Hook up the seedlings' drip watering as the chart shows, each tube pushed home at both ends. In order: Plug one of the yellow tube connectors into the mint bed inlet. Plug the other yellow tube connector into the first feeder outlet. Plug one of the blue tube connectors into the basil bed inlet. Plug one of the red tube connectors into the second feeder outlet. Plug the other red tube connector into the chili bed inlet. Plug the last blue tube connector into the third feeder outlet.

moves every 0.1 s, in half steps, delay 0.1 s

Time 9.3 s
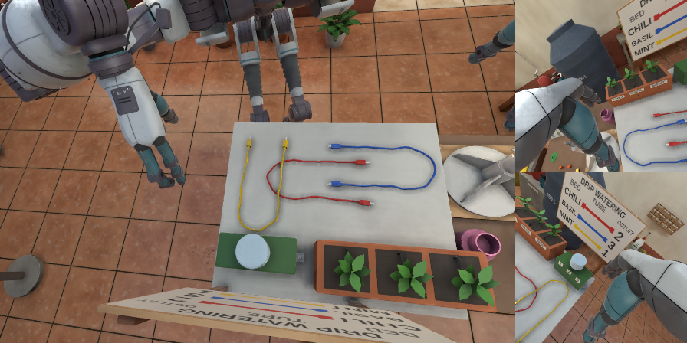C568 R441610307501600499516499401119t521486652i530630654m506630655e339610365 L592606321500600501484499599119t521514652i530370654m506370654e656610418

hold
Li499500500m500502500
Li497500500m500524498
Li494500500m500554482
Li493500499m502567454
Lm503550448
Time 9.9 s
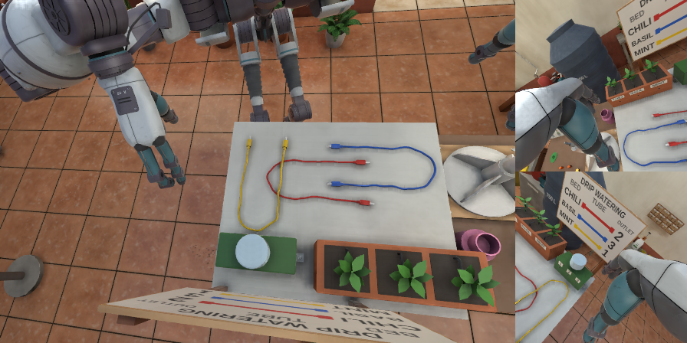C568 R441610307501600499516499401119t521486652i530630654m506630655e339610365 L591606321500600501484499599103t521514652i526371653m506410646e656610418

Lm502523462
Lm501506484
Lm500502492
Li499501500m500500494
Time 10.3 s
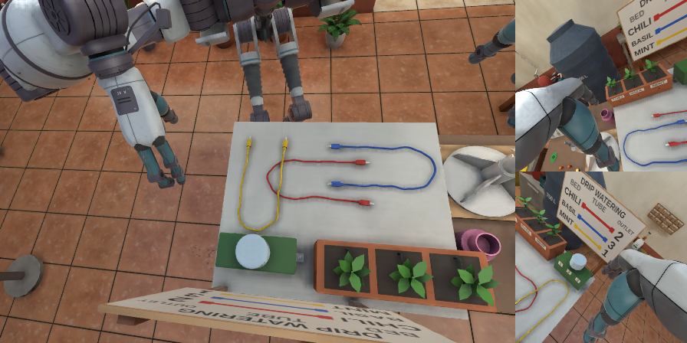C568 R441610307501600499516499401119t521486652i530630654m506630655e339610365 L591606321500600501484499599083t522514652i522374654m508446599e656610418

L492500501t500497501i499504500
L480500504t500493501i500507500
L457500506t500490501i500507499
L437500508t500489501i500507499
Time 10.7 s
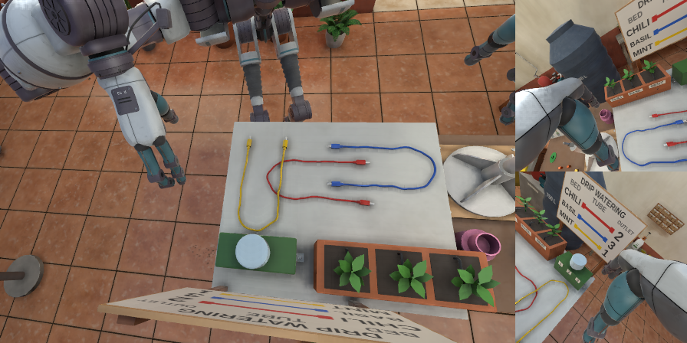C568 R441610307500600499516499401119t521486652i530630654m506630655e339610365 L589606321500600501484499599075t522509653i521382656m508445593e656609418

L435500508t500490500i500507499
L449500507t500489500i500508500
L473500505t500489500i500510497
Lt500490499i501511491
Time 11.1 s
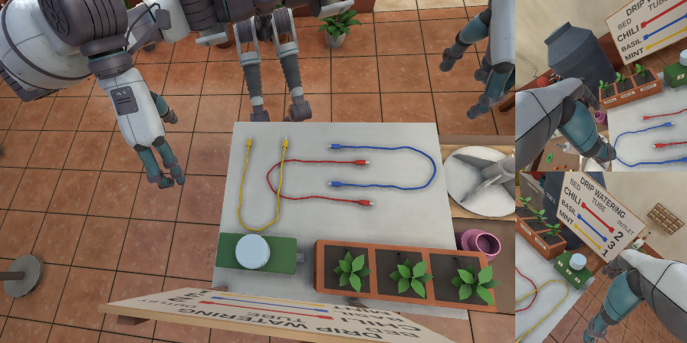C568 R441610306501600499516499401119t521486652i530630654m506630655e339610365 L577606323500600501484499599056t522496653i522392655m508445593e653607411

L500500500t500490493i502511485
Lt501489487i502509484
Lt502490483i502509489
Lt502494487i502508495
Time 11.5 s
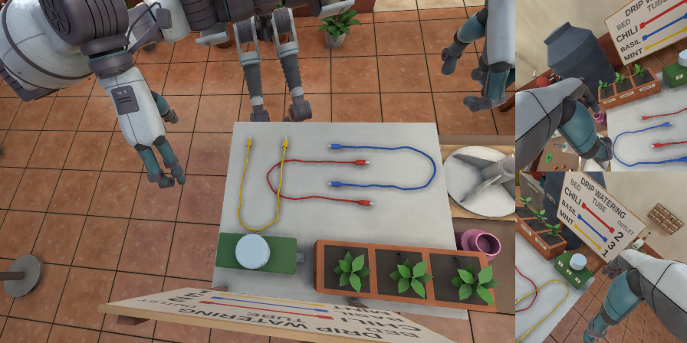C568 R441610307501600499516499401119t521486652i530630654m506630655e339610365 L577606323500600501484499599032t523480642i524408636m508445593e653607410

Lt501494492i501503499
Li500503500
Li500502500
Lt500498499
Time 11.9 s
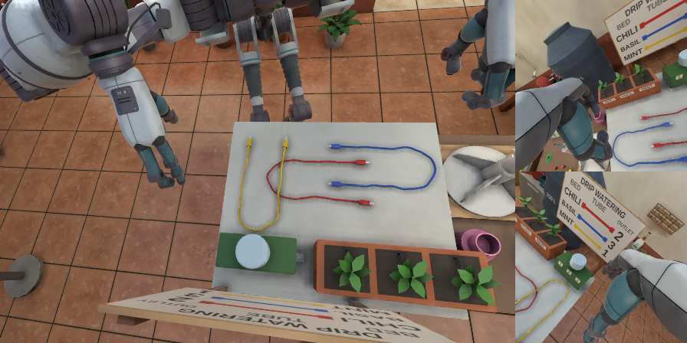C568 R441610307501600499516499401119t521486652i530630654m506630655e339610365 L577606323500600501484499599025t524474634i525413635m508445593e653607410

hold
L496502496t500497500e502494504
L489502489496502502500t500497499i500503499m500500499
L482504482494502503500t500498500i500501500
L476508476493504505500i500501500
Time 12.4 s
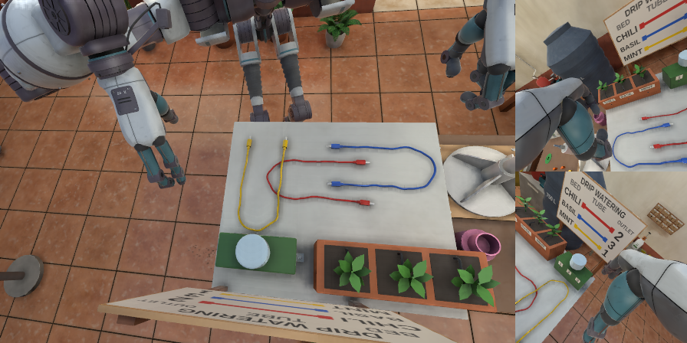C568 R441610307501600499516499401119t521486652i530630654m506630655e339610365 L576606322500600500485500599021t524471633i525415635m508445593e653606410

L469510467491506505500t500499500i500498500e495498487
L462510460487506507500t500499500m500500501e493494487
L454510457485508507500i500499500e493494485
L448514455485510509500e492498481
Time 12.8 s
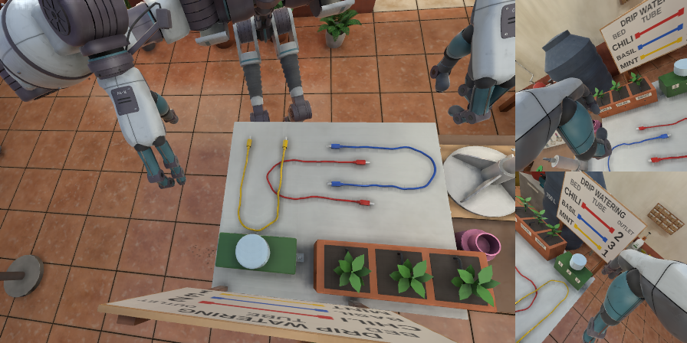C568 R441610307500600499516499401119t521486652i530630654m506630655e339610365 L569608315496600494488505599019t524470633i525415635m508445592e652606407

L441516448483510510500e492500479
L433520447483512512500e490504475
L425520446483516514500e489502473
L419518448480518516500e490498477
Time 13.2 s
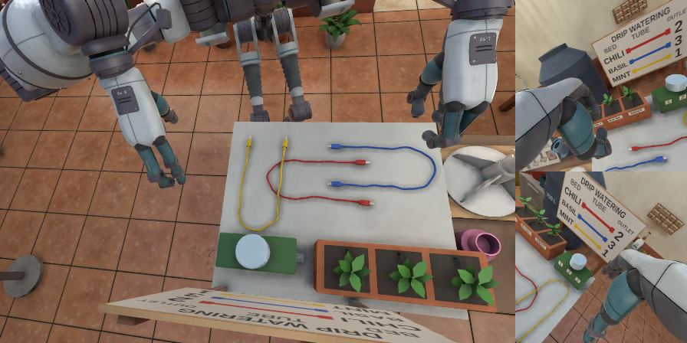C568 R441610307500600499516499401119t521486652i530630654m506630655e339610365 L557612305489598484495515599019t524469633i525414635m508445593e650606402

L410522453478520516500e485500470
L404524458478522518500e483502468
L397526464480524518500e483502466
L392526471480526520500e481500466
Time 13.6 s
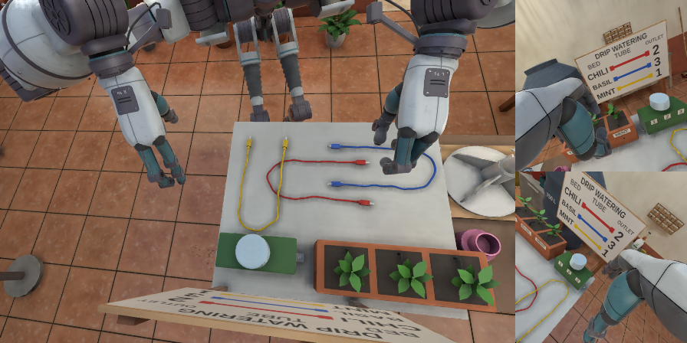C568 R441610307500600499516499401119t521486652i530630654m506630655e339610365 L539615295476594474506528596019t524469633i525414635m508445593e646605395

L387530483482530520500e483504466
L384532495482534522500e483504468
L383536507484536523500e479502466
L381538521488538523500e477502464
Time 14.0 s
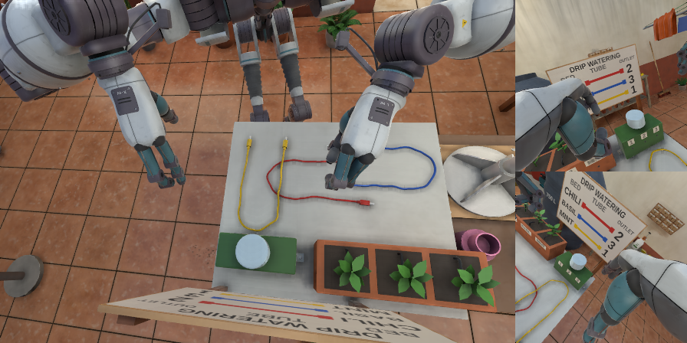C568 R441610307500600499516499401119t521486652i530630654m506630655e339610365 L515621290459586470520541589019t524469633i525414635m508445593e642604388

L384540535490542523500e476508461
L387544549492544523500e476510461
L396544554494546523500e474508461
L407544543496544524500e470510457
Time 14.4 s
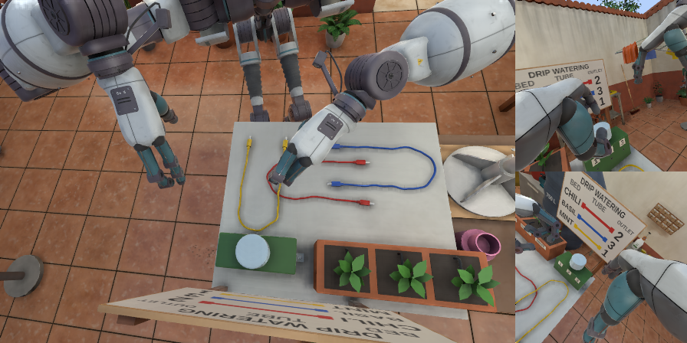C568 R441610307501600499516499401119t521486652i530630654m506630655e339609365 L491628297439576478537552577019t524469633i525414635m508445593e637604380

L422540520494540523500e465520450
L433538508494540522500
L443526512494542518500
L451516527493544513500e460496456
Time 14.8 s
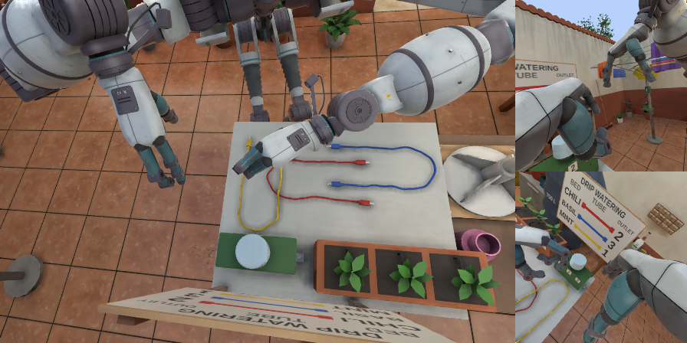C568 R441610307500600499516499401119t521486652i530630654m506630655e339610365 L473636304425566495549561562019t524469633i525414635m508445593e630607370

L460516542493546507500e462492462
L471528551496548500500e459490464
L483538553499548494500e461484468
L495542556501548486500e461474472
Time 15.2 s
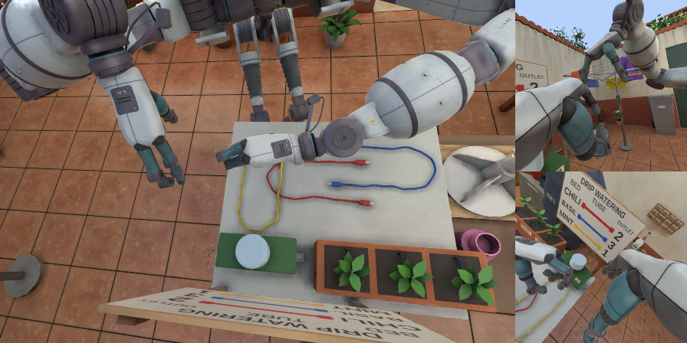C568 R441610307500600499516499401119t521486652i530630654m506630655e339610365 L465640312423561516562567542019t524469633i525414635m508445593e621606362

L506542557502546480500e462460478
L521540554503544472500e462454482
L531542549503542468500e463456484
L540544542504538464500e465460487
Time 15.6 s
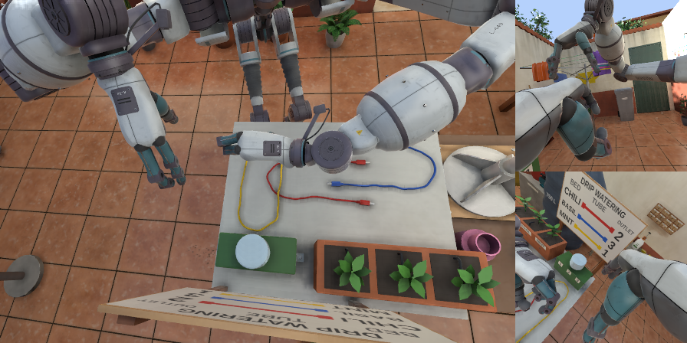C568 R441610307500600499516499401119t521486652i530630654m506630655e339610365 L466649325440570539579558519019t524469633i525414635m508445593e614600358

L547544533504534462500e465458489
L550542525504530462500e467458491
L553534517504526462500e467462491
L553530511502522462500e471466493
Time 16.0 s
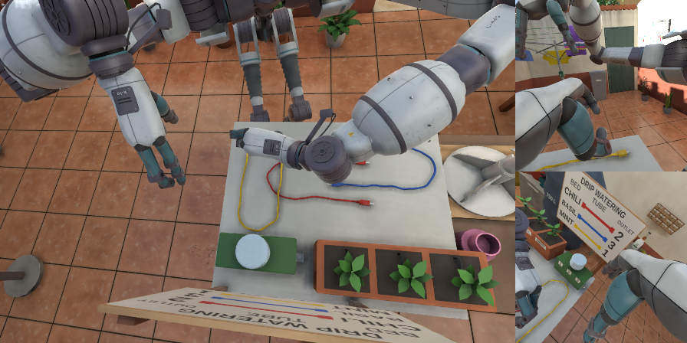C568 R441610307500600499516499401119t521486652i530630654m506630655e339610365 L477658333469579552593536500019t524469633i525414635m508445593e608592356

L550526507501518466500e475474493
L546522502501516470500e478474496
L540516502501512472500e478476496
L532510501500510476500e482482496
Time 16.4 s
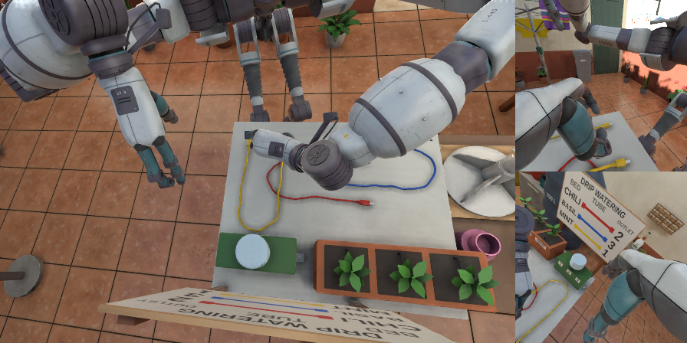C568 R441610307501600499516499401119t521486652i530630654m506630655e339610365 L489664335495583556598514487019t524469633i525414635m508445593e604587355

L526508499500506482500
L518504498501504488500
L510502499501502492500
hold
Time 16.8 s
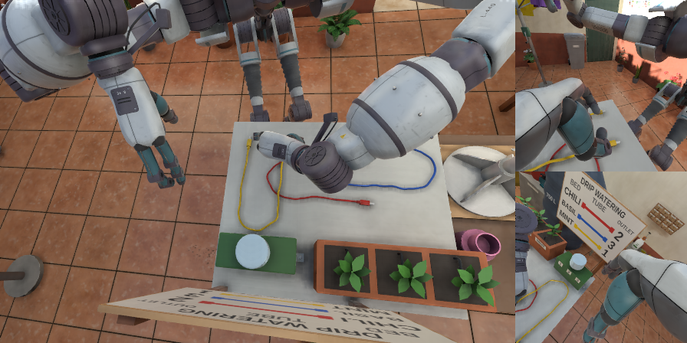C568 R441610307501600499516499401119t521486652i530630654m506630655e339610365 L495666335509582557598501483019t524469633i525414635m508445593e602584355

hold
L498508500
L500516500
L500534500
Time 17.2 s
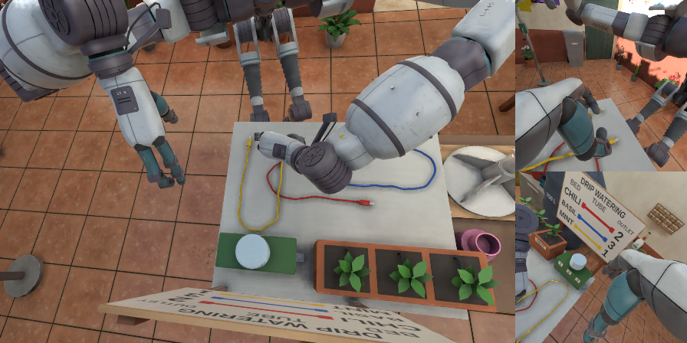C568 R441610307501600499516499401119t521486652i530630654m506630655e339610365 L495666335511582557598500482019t524469633i525414635m508445593e601584354

L500548500
L498562500500502502500
L498568498
L500564498
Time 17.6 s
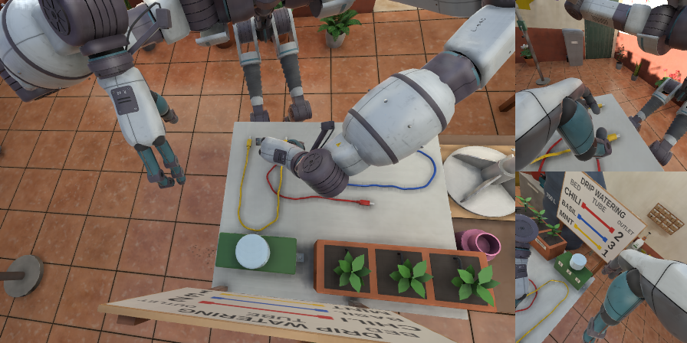C568 R441610307501600499516499401119t521486652i530630654m506630655e339610365 L495677335511582557598500481019t524469633i525414635m508445593e600591351

L500556500
L500540500
L500526500
hold
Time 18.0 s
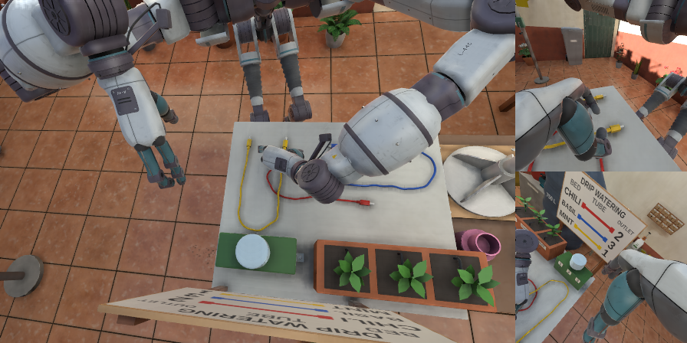C568 R441610307501600499516499401119t521486652i530630654m506630655e339610365 L495687335511582557598501481019t524469633i525414635m508445593e599596349

hold
hold
L500500500
hold
L500504504
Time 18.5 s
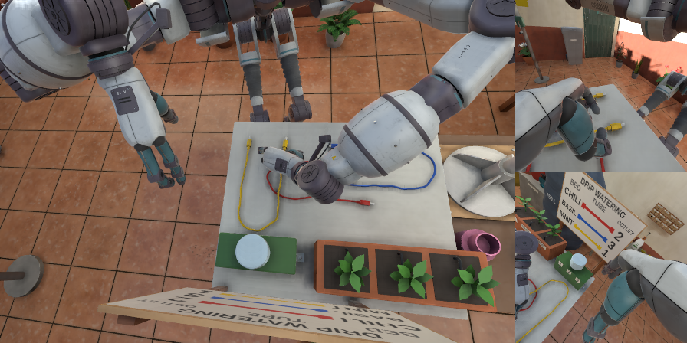C568 R441610307501600499516499401119t521486652i530630654m506630655e339610365 L495688335510582556598500481019t524469633i525414635m508445593e599596349

L501510510
L504520520
L507528529500498500500
L505534527
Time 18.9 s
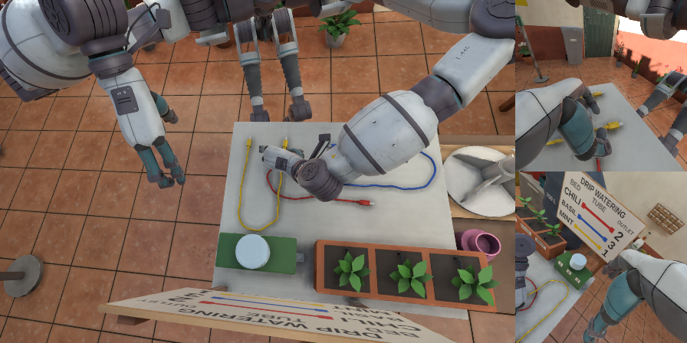C568 R441610307501600499516499401119t521486652i530630654m506630655e339610365 L496692338510582557598500481019t524469633i525414635m508445593e601598349

L504534518
L503530510
L502524504
L500516502
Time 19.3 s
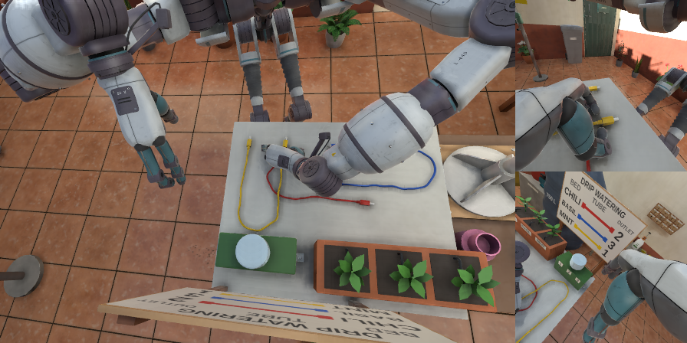C568 R441610307501600499516499401119t521486652i530630654m506630655e339610365 L497698341510582557598500482019t524469633i525414635m508445593e602600349

L500510502
hold
hold
hold
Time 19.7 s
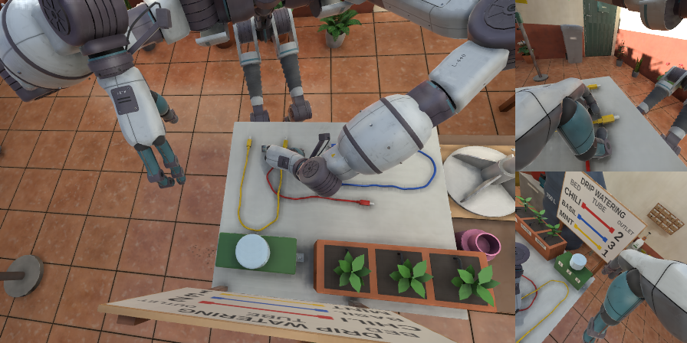C568 R441610307501600499516499401119t521486652i530630654m506630655e339610365 L496699341510582556598500482019t525469633i525414635m508446593e602601349

L500504502500500500500
Lt499500501
hold
Lm501500500
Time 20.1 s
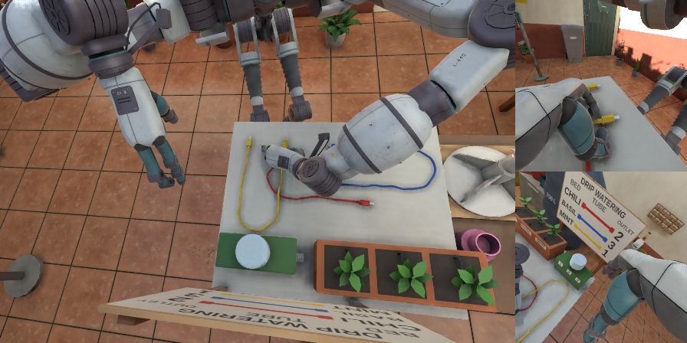C568 R441610307501600499516499401119t521486652i530630654m506630655e339610365 L496699341510582556598500482019t525469633i525414635m508446593e601601349

hold
Lt499498500i500502500
Lt499495500i500505500m500500501
Lt500495500m499500501
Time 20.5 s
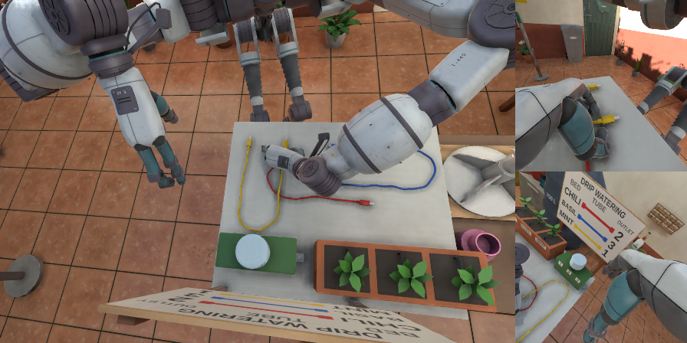C568 R441610307501600499516499401119t521486652i530630654m506630655e339610365 L496699341510582556598500482018t525469633i525415635m509446592e601601349

Li501505500
Li500505500
hold
Lt499498500i500505500
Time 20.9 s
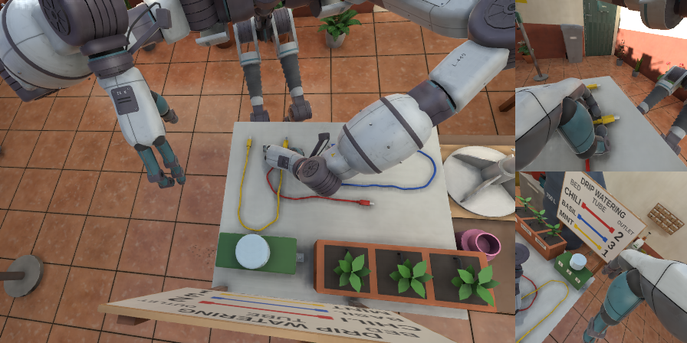C568 R441610307501600499516499401119t521486652i530630654m506630655e339610365 L496699341510582556598500482010t525465633i526422635m508446592e602601349

Lt499497500i501505500
Lt499497500i501505500
Lt499497500i501505500
Lt499496500i500505500
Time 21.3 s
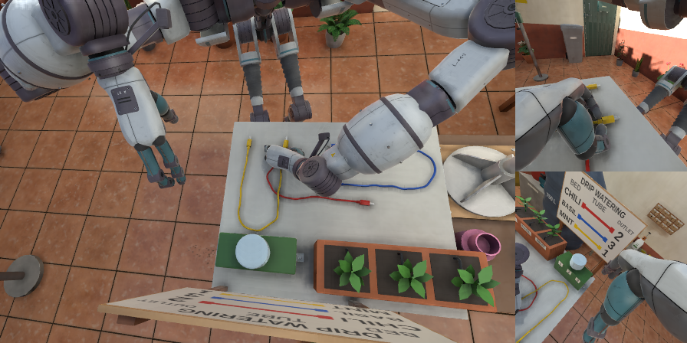C568 R441610307501600499516499401119t521486652i530630654m506630655e339610365 L496699341510582556598500482005t525462633i527427635m508446592e602601349

Lt499496500i500505500
Lt499496500i500499500
Lt499500500i500501500
Lt500496499i501504498m500500498
